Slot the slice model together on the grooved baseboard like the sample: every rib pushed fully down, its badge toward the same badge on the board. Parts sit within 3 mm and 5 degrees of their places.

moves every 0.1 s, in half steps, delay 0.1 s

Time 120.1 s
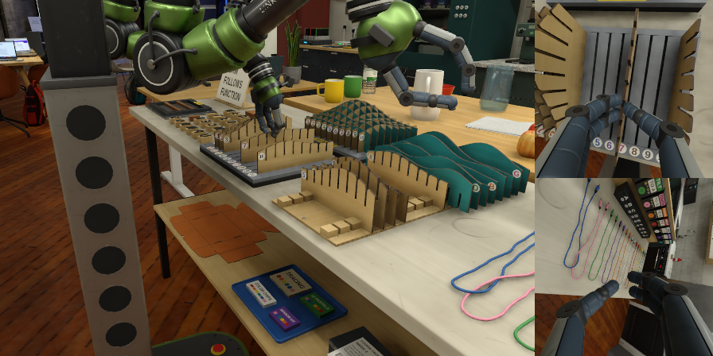C521 R561523386575559468554419477012t500485645i512514647m488514647e461518431 L503571514513595529553518417000t500506643i512492646m488491646e403514533

hold
hold
hold
hold
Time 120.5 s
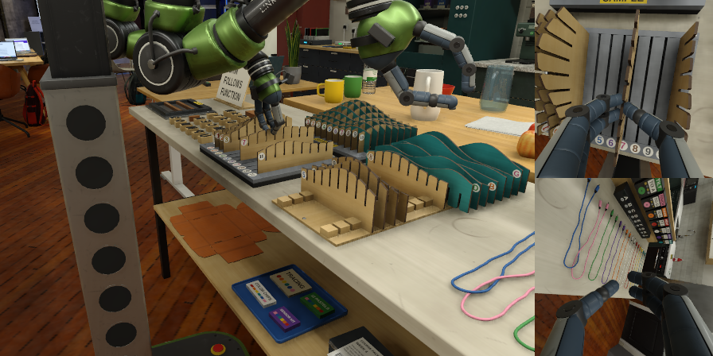C521 R561523386575559468554419477012t500485645i512514647m488514647e461518431 L503569515512595528553518417000t500506643i512492646m488491646e402514533

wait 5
L501494498497498501500
L503490497497498503500
L503494497
L501502498
L498512499
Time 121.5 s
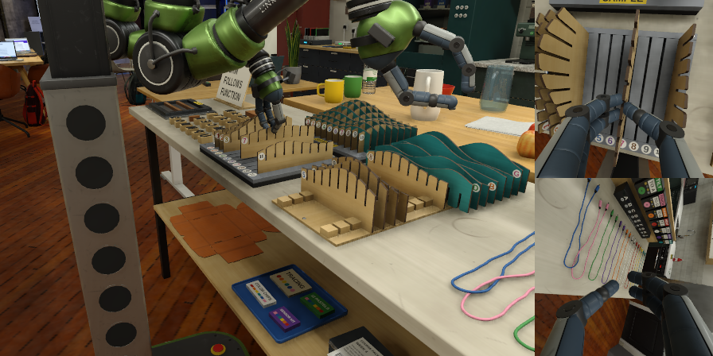C521 R561523386575559468554419477012t500485645i512514647m488514647e461518431 L503568514511596527554517417000t500506643i512492646m488491646e403514532

L500514500
L501514503498500499500
L505512504
L503512503502500496500
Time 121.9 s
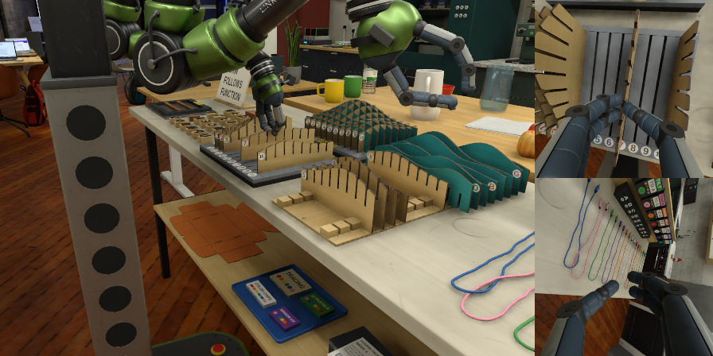C521 R561523386575559468554419477012t500485645i512514647m488514647e461518431 L504570514511596527554517417000t500506643i512492646m488491646e404514532

L498512499503500493500
L494512498
L494514498502500494500
L496510498
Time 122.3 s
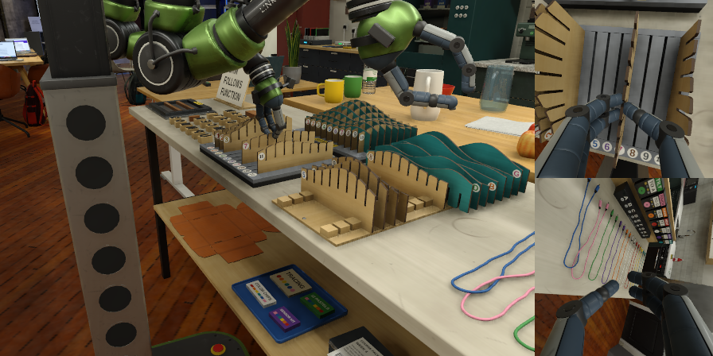C521 R561523386575559468554419477012t500485645i512514647m488514647e461518431 L504572514513595528554516418000t500506643i512491647m488491646e403514532

hold
hold
hold
hold
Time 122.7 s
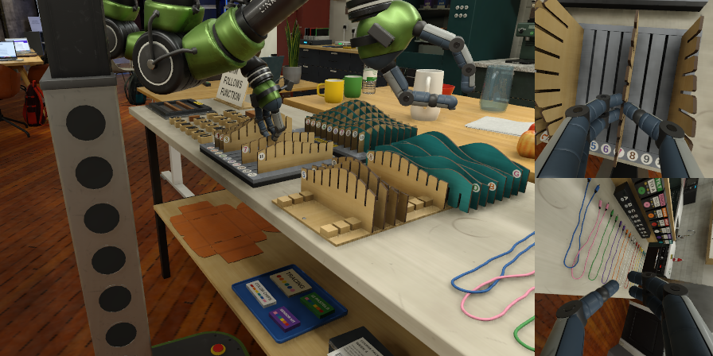C521 R561523386575559468554419477012t500485645i512514647m488514647e461518431 L503574514514595528555516418000t500507644i512491647m488490647e402513533

Lt500487494i500512495m500511495
Lt500499500i500501500m500501500
Lt500501500i500499500m500499500
Lt500503500i500497500m500498500
Lt500503499i500497499m500497499
hold
Lt500502500m500498500
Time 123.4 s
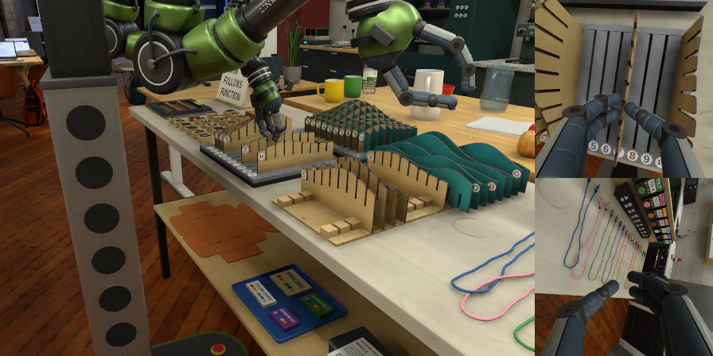C521 R561523386575559468554419477012t500485645i512514647m488514647e461518431 L503574514514595528555516418004t500509644i512488647m488488646e402513533

L498500499t500503501i500498500
L498494499t500504501
L498484499t500504501
L502466496500502500500t500503501
L510444491499506502500
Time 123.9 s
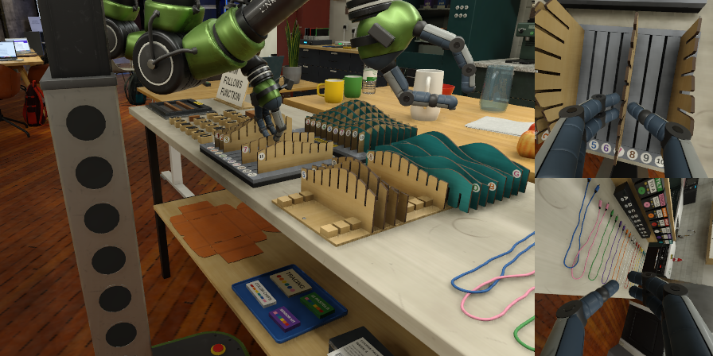C521 R561523386575559468554419477012t500485645i512514647m488514647e461518431 L503572514515595528555516418011t500514644i512486646m488486647e402513533

L533434473499518502500
L561438447498536506500
L590454425499552508500
L610470407498566510500
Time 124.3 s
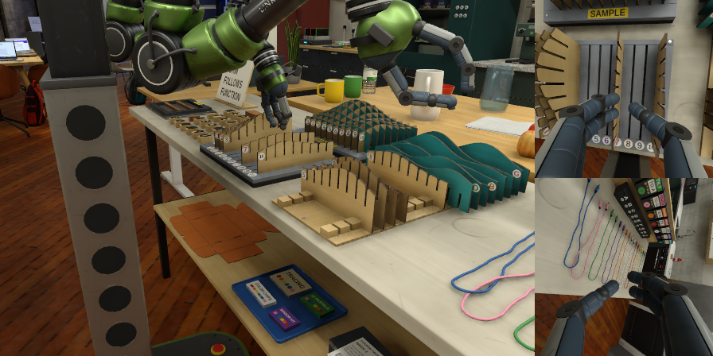C521 R561523386575559468554419477012t500485645i512514647m488514647e461518431 L509563509516595526544516412012t500515645i512486646m488486647e407515532

L619482400498574510500
L622486399497580512500
L620486405499582513500
L617486412499584513500
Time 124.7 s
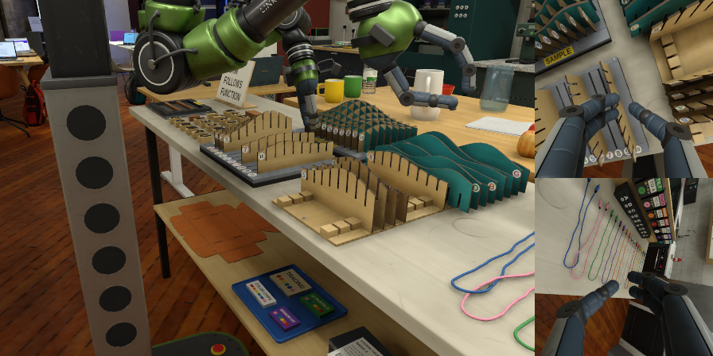C521 R562523386574559468554419477012t500485645i512514647m488514647e460518431 L529560493519596518503518402012t500515645i512486646m488486647e433519526

L615486422502582512500
L615486431502582510500
L617486438504582510500
L618488445505582509500
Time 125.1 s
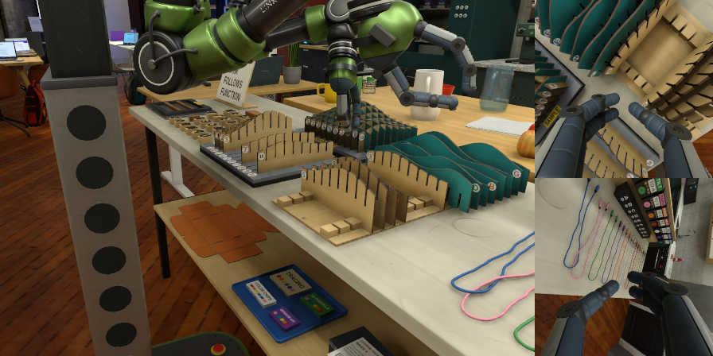C521 R562523386574559468554419477012t500485645i512514647m488514647e460518431 L549558480519598510457518411012t500515645i512486646m488486647e461515517

L616498455505580509500
L608518465506572507500
L583536476507558505500
L551548487505538504500
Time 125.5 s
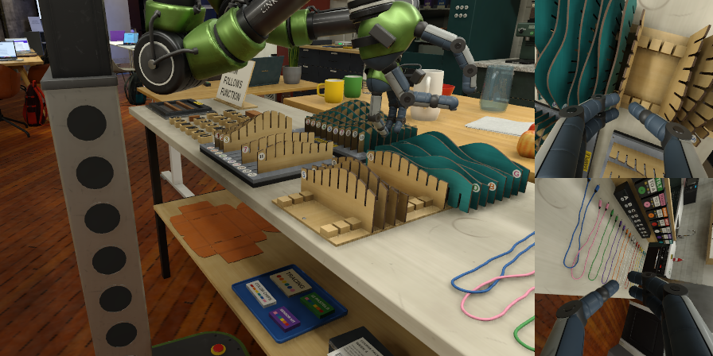C521 R562523386574559468554419477012t500485645i512514647m488514647e460518431 L570560471518598505420517442012t500515645i512486646m488486647e492497506

L522548494502520501500
L504540500
L497526501
hold
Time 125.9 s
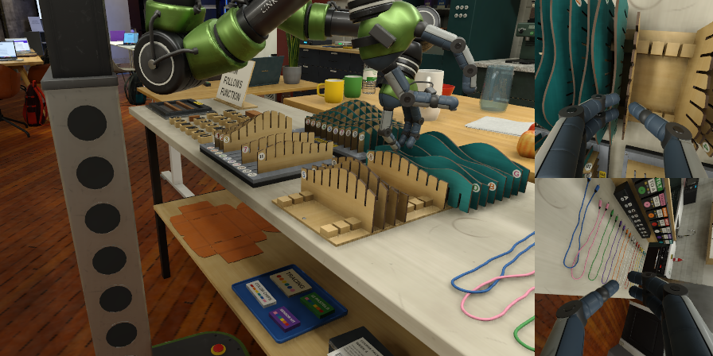C521 R562523386574559468554419477012t500485645i512514647m488514647e460518431 L573567470517598504415517450012t500515645i512486646m488486647e497492504

hold
hold
hold
hold
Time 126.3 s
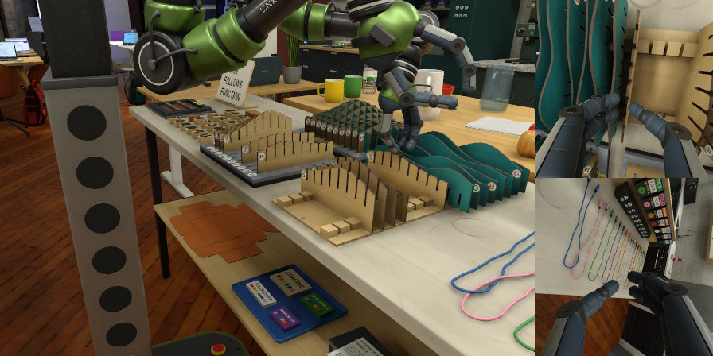C521 R562523386574559468554419477012t500485645i512514647m488514647e460518431 L573568470518598504415517449012t500515645i512486646m488486647e498491504

hold
L494498504
hold
hold
hold
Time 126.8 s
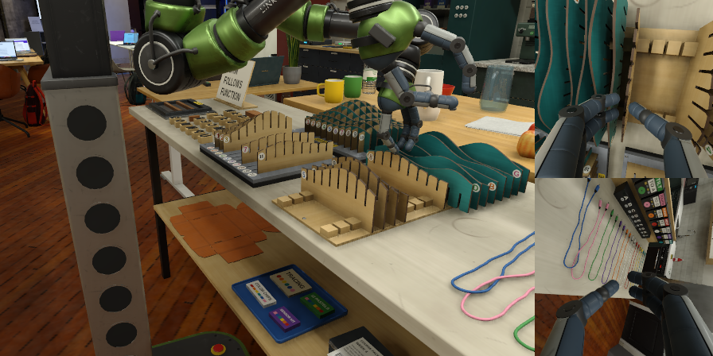C521 R562523386575559468554419477012t500485645i512514647m488514647e460518431 L573568471517598504416517449012t500515645i512486646m488486647e497492504

hold
L497508501
L495516502
L495524502
L495524502
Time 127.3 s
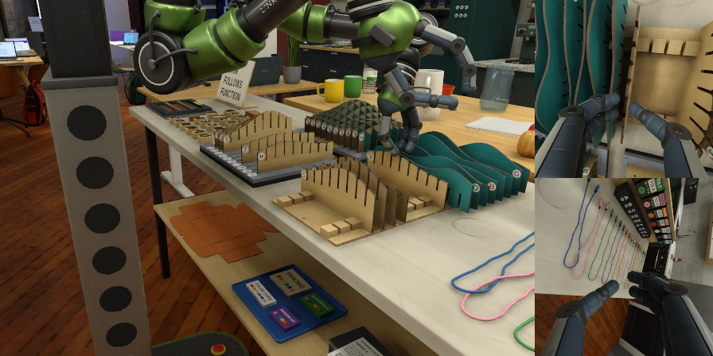C521 R562523386574559468554419477012t500485645i512514647m488514647e460518431 L573569471517598504416517449012t500515645i512486646m488486647e498492504

L497520501
L497514501t500497500i500504500m500504500
L497508501t500496500i500505500m500505500
Lm500505500
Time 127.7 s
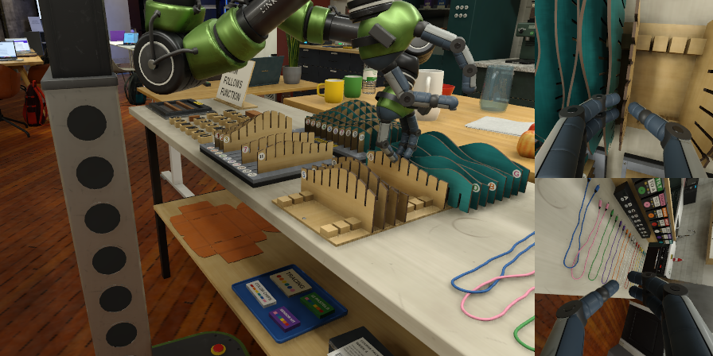C521 R562523386574559468554419477012t500485645i512514647m488514647e460518431 L573573471517598504416517449007t500513645i512488647m488489647e499490504

Lt500496500i500505500m500505500
Lt500496500i500505500m500505500
Lt500498500i500505500m500502500
Lt500496498i500504498m500505498
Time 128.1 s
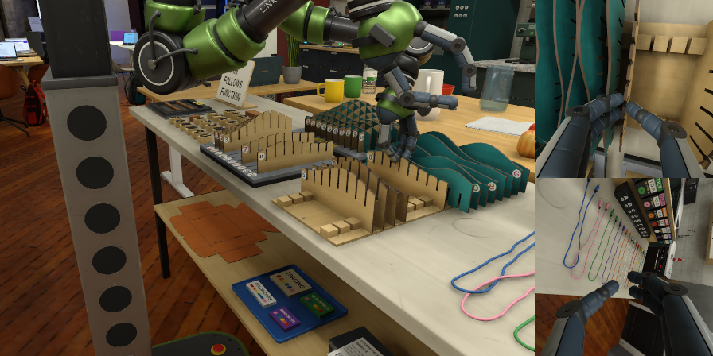C521 R562523386575559468554419477012t500485645i512514647m488514647e460518431 L573573471518598504416517449001t500511646i512492647m488492647e499490504

Lt500485492i500511494m500512494
Lt500476486i500518490m500519490
Lt500475484i500519489m500521488
L497496501i500520489
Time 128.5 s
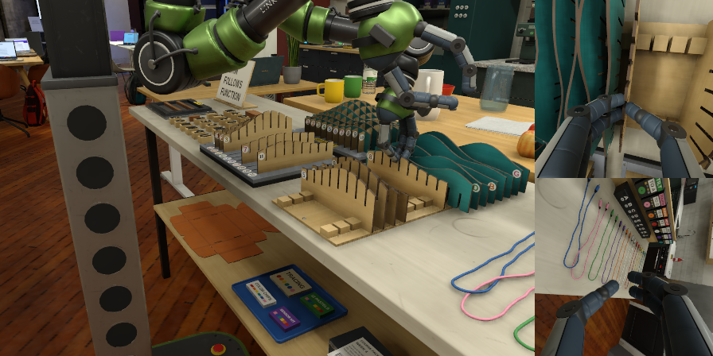C521 R562523386574559468554419477012t500485645i512514647m488514647e460518431 L572573471517598504416517449000t500508644i512493646m488494646e499490504

L497486501t500476486
L496476500
L497458501
L497440501
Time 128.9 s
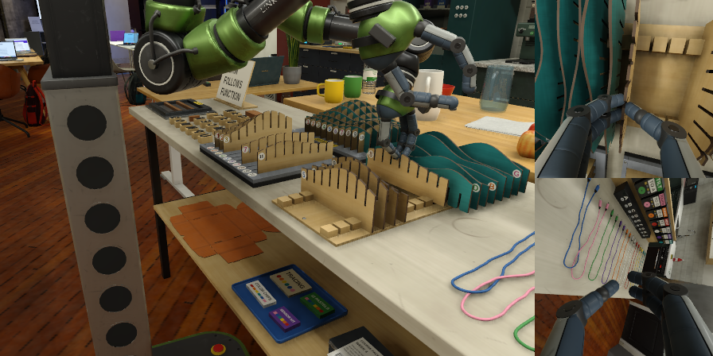C521 R562523386574559468554419477012t500485645i512514647m488514647e460518431 L573571471518598504416517449000t500508644i512493646m488494646e498491504

L499416502
L500396500499498497500
L495380502497484492500
L484376506494466489500
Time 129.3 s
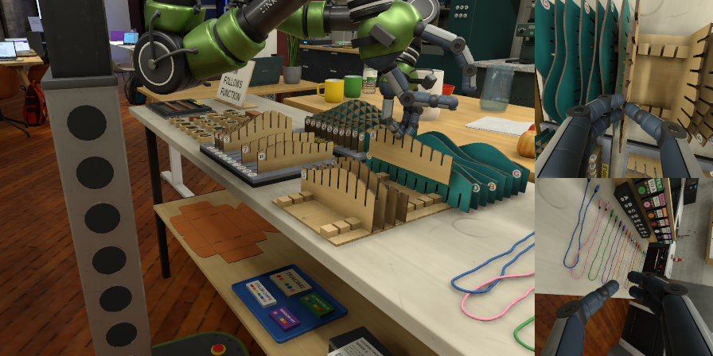C521 R562523386574559468554419477012t500485645i512514647m488514647e460518431 L573558471518598504416518449000t500508644i512493646m488494646e496494505

L451394523493444491500
L413424542493428497500
L378456560496420505500
L360476572498416510500
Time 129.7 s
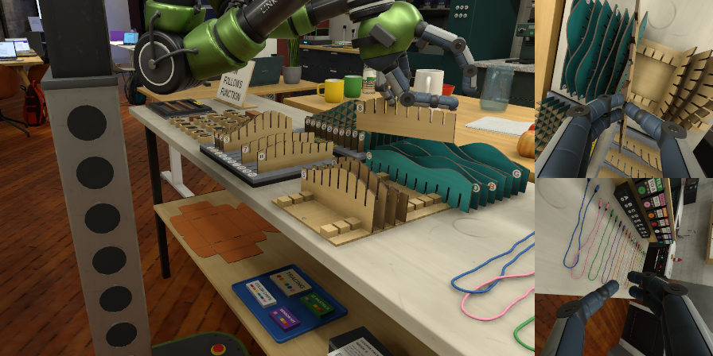C521 R562523386574559468554419477012t500485645i512514647m488514647e460518431 L565541475521597507436519425000t500508644i512493646m488494646e486502509

L352492579501416513500
L351504583503418514500
L353518582504418512500
L360528583502416510500
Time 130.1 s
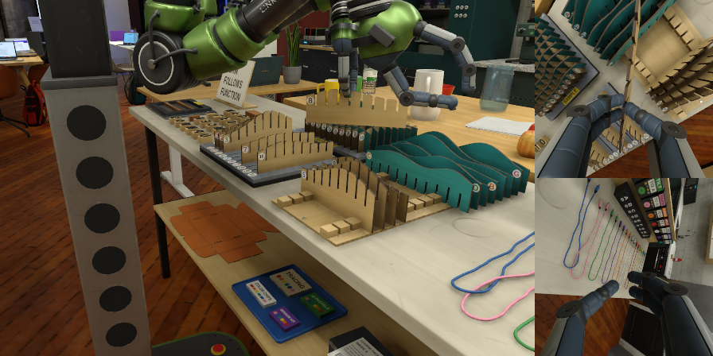C521 R561523386575559468554419477012t500485645i512514647m488514647e460518431 L539540489508598515481517403000t500508644i512493646m488494646e460516518

L365540580501414507500
L369548580500414504500
L381560574501420503500
L394568567502430501500
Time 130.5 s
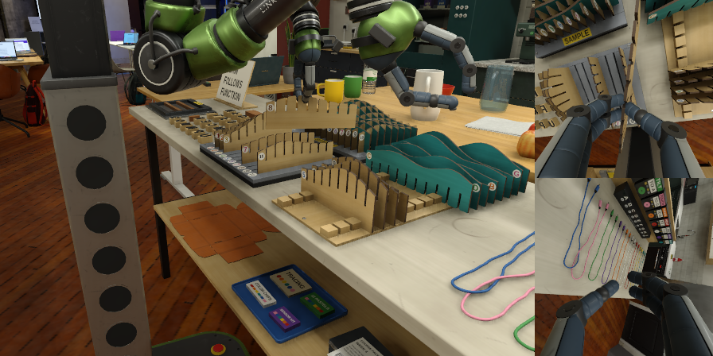C521 R562523386575559468554419477012t500485645i512514647m488514647e460518431 L519547501498599517522517404000t500508644i512493646m488494646e441519524

L424574548502450501500
L450576531502468501500
L476568516t500477487m500521488
L489558506500494500500
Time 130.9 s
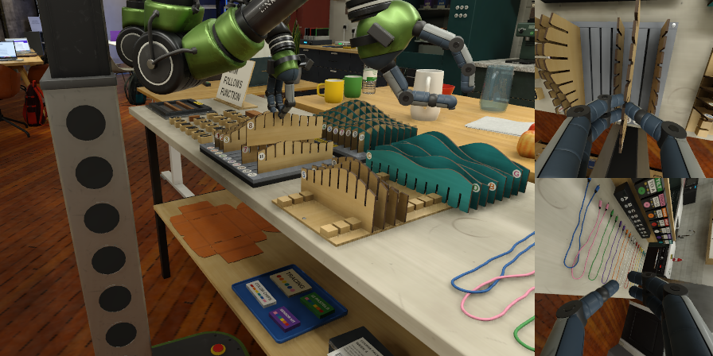C521 R561523386575559468554419477012t500485645i512514647m488514647e461518431 L507559509493598516548517414000t500508644i512493646m488494646e420518527

L497542503
L498530499
hold
hold
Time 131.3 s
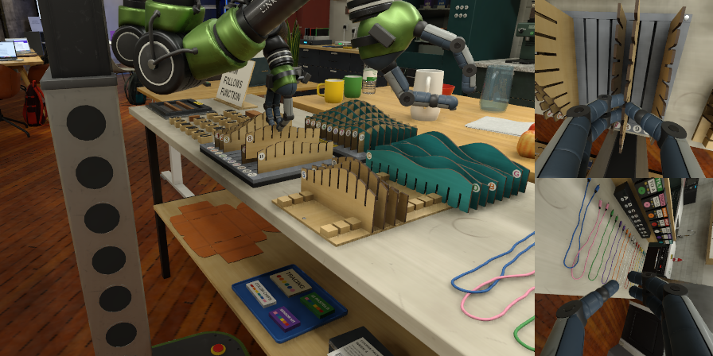C521 R562523386575559468554419477012t500485645i512514647m488514647e461518431 L507566509492598516550517415000t500508644i512493646m488494646e417518528

hold
hold
hold
hold
L500500500
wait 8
L499502497502500501500
L499508497504500502500
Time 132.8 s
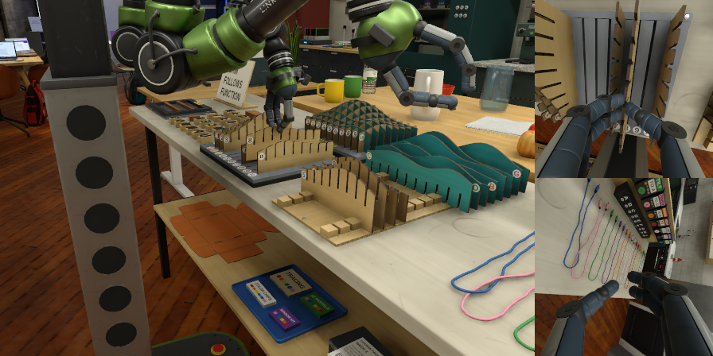C521 R561523386575559468554419477012t500485645i512514647m488514647e461518431 L507566509492598516550517415000t500508644i512493646m488494646e417518528

L499512497
L500516500
L502514501502500501500
L505512504
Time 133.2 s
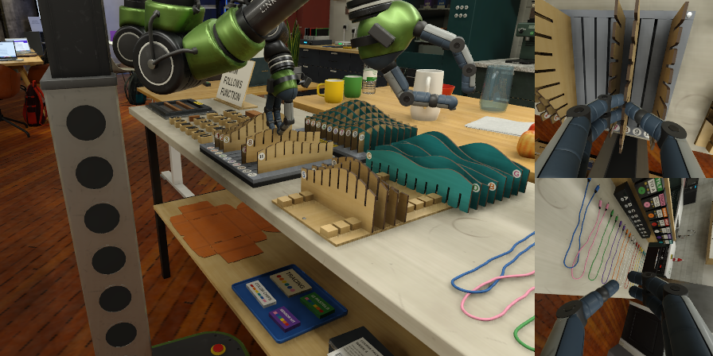C521 R561523386575559468554419477012t500485645i512514647m488514647e461518431 L507568509492598517550519415000t500508644i512493646m488494646e418518528

L501510503503500497500
L497510501503500493500
L493514497503500493500
L491518496
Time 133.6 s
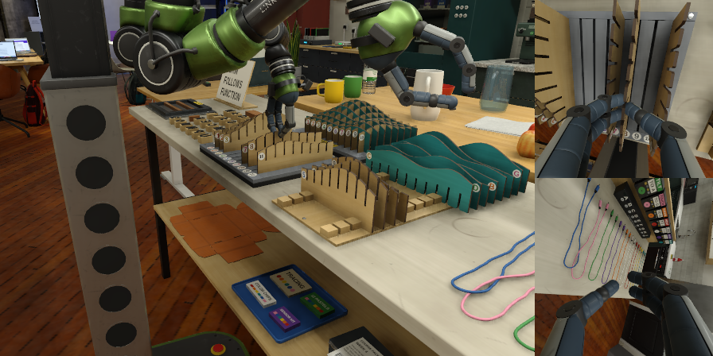C521 R561523386575559468554419477012t500485645i512514647m488514647e461518431 L508570509494598519550520416000t500508644i512494646m488494646e417518528

hold
Lt500478488i500521489
Lt500477487i500520490m500521490
hold
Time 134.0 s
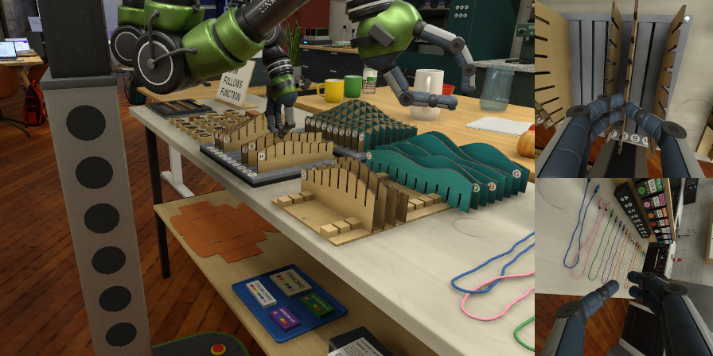C521 R561523386575559468554419477012t500485645i512514647m488514647e460518431 L508570508496598520550519416000t500507643i512493646m488493646e417518529

hold
L490510502
L490504502
L491496501
L494488500
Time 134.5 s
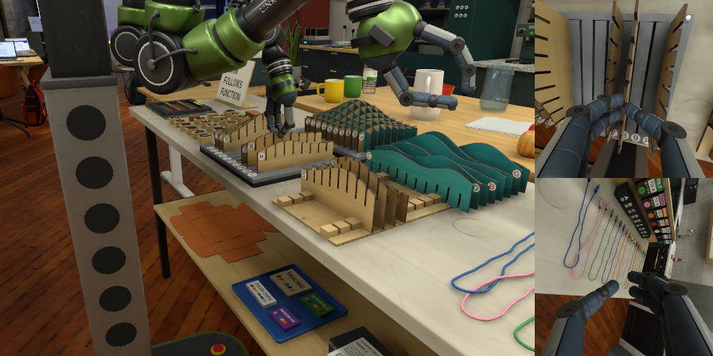C521 R561523386575559468554419477012t500485645i512514647m488514647e460518431 L507570509495598520550519416000t500507643i512493646m488493646e417518529

L496486500
L498484499
L498488499
hold
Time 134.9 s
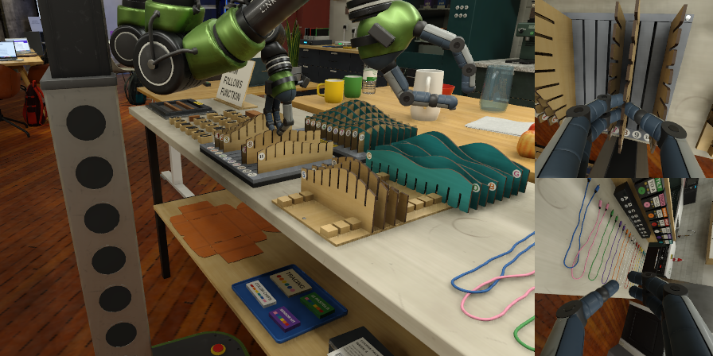C521 R561523386575559468554419477012t500485645i512514647m488514647e461518431 L507568509495598519550519416000t500507643i512493646m488493646e416518529

hold
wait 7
L499500502498500504500
L501502503498500506500
L501506503498500506500
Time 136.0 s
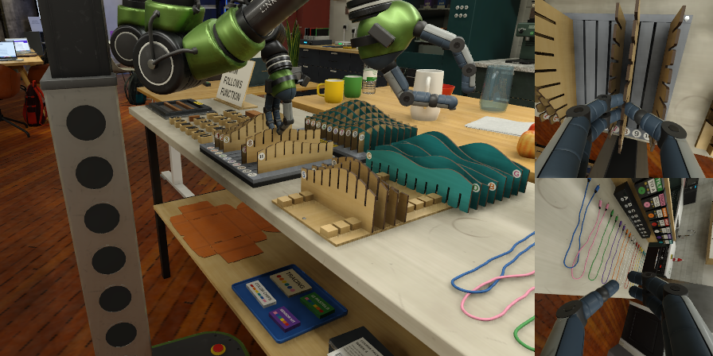C521 R561523386575559468554419477012t500485645i512514647m488514647e461518431 L507568509494598519550520416000t500507643i512493646m488493646e417518529

L502512501
L501514503
L505512504
L501510503503500497500
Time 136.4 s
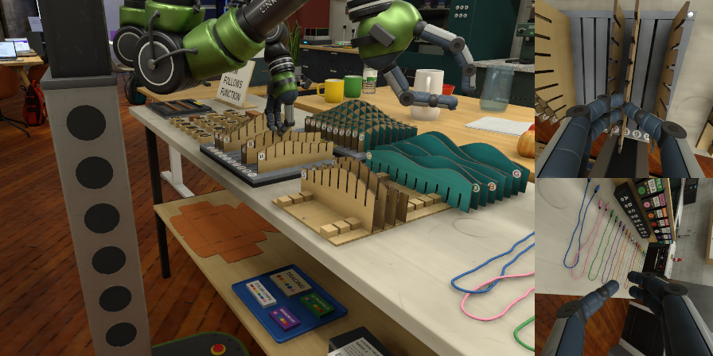C521 R561523386575559468554419477012t500485645i512514647m488514647e461518431 L507569509492598518550520415000t500507643i512493646m488493647e418518528

L498510499504500495500
L493514497505500493500
L491518496
hold
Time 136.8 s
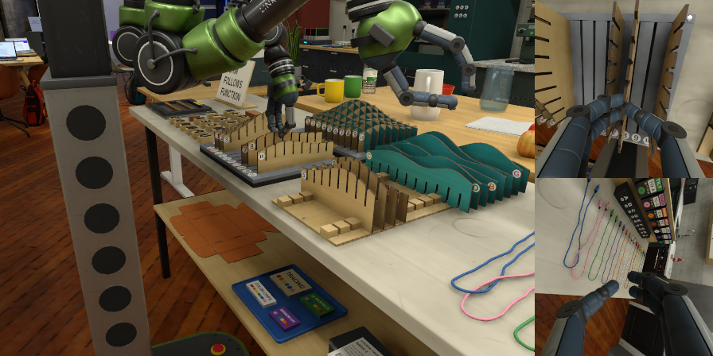C521 R561523386575559468554419477012t500485645i512514647m488514647e461518431 L508570509494598520550520416000t500507643i512493646m488493647e418518528

L491518501
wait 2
L491510501
L491504501
L491496501
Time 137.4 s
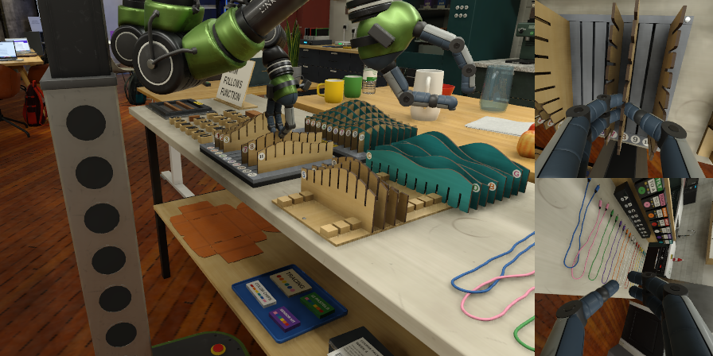C521 R561523386575559468554419477012t500485645i512514647m488514647e460518431 L508570509496598521550520416000t500507643i512493646m488493647e417518529

L493490501
L496486500
L498484499
L498488499
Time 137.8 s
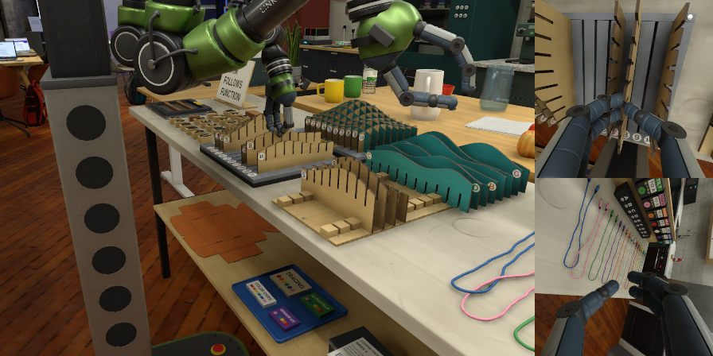C521 R561523386575559468554419477012t500485645i512514647m488514647e461518431 L507569509495598521550520416000t500507643i512493646m488493647e416518529

hold
hold
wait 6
L498500499499500502500
L498500499498498506500
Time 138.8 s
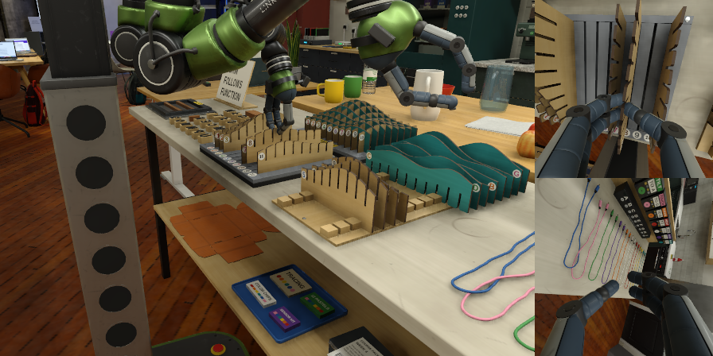C521 R561523386575559468554419477012t500485645i512514647m488514647e461518431 L507568509495598521550520416000t500507643i512493646m488493647e417518529

L498504499
L500510500
L504512502
L505512504
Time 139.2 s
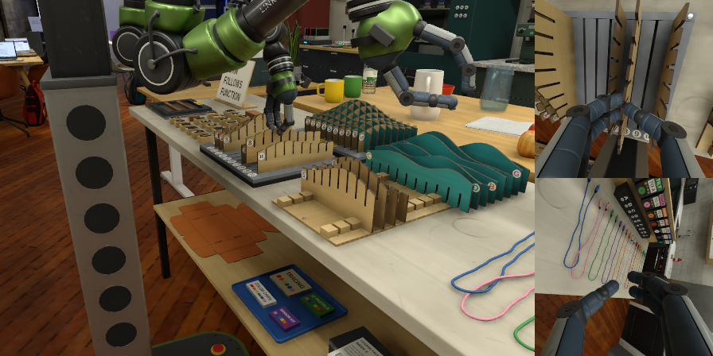C521 R561523386575559468554419477012t500485645i512514647m488514647e461518431 L507568509492598520550521416000t500507643i512493646m488493647e418518528

L503510503502500496500
L497510501503500493500
L493512497
L493514497502500494500
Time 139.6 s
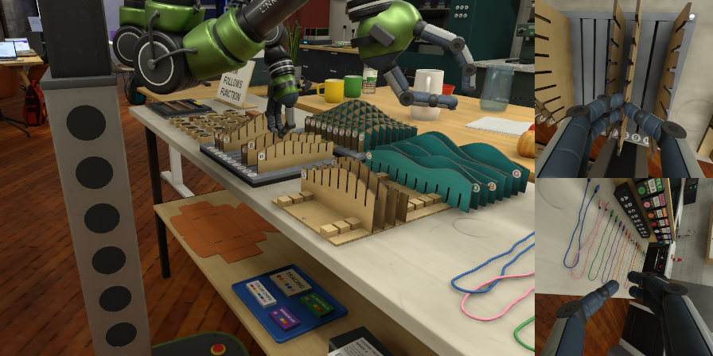C521 R561523386575559468554419477012t500485645i512514647m488514647e461518431 L507571509494598520551521416000t500507643i512492646m488493647e417518529

L494512498
hold
hold
hold
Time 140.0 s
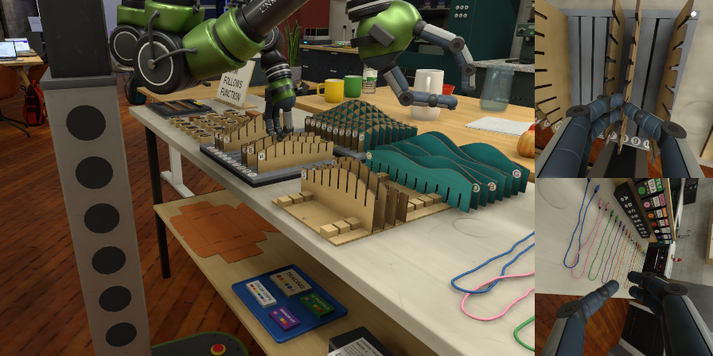C521 R561523386575559468554419477012t500485645i512514647m488514647e461518431 L507572508496598521551520417000t500507643i512492646m488492647e416517529

Lt500483491i500516492m500517491
Lt500494498i500506498m500506498
Lt500501500i500499500m500499500
Lt500502500i500498500m500498500
Lt500503500i500497500m500497500
Lt500503500
hold
Li500497500m500496500
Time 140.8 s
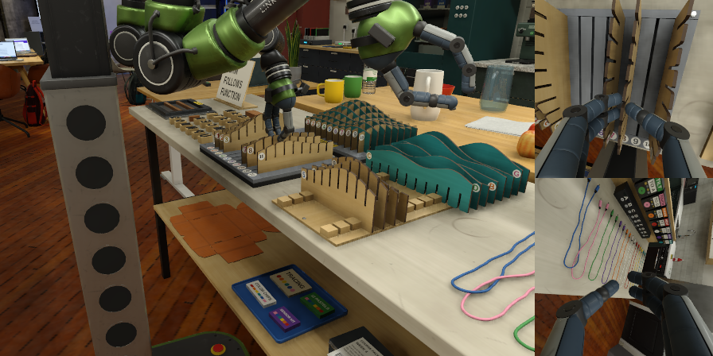C521 R561523386575559468554419477012t500485645i512514647m488514647e461518431 L507572509496598521551520417005t500511643i512489647m488489647e416517529

L498498499t500502501m500497499
L498488499t500502502
L498476499t500503502
L504454495501504498500
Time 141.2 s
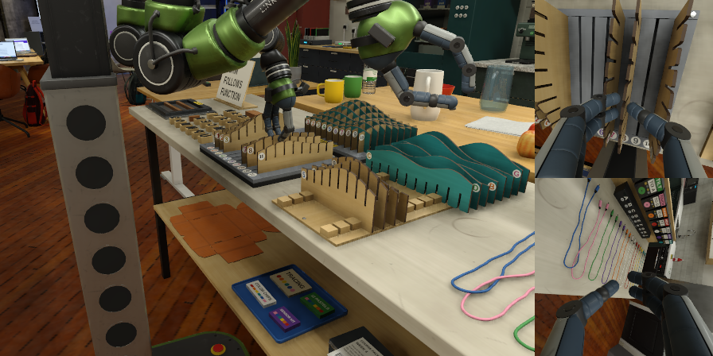C521 R561523386575559468554419477012t500485645i512514647m488514647e461518431 L507572508496598521551520417010t500513645i512486647m488486647e416517529

L510436487501512498500
L530432465502530494500
L549438440503550493500
L562456418503566488500
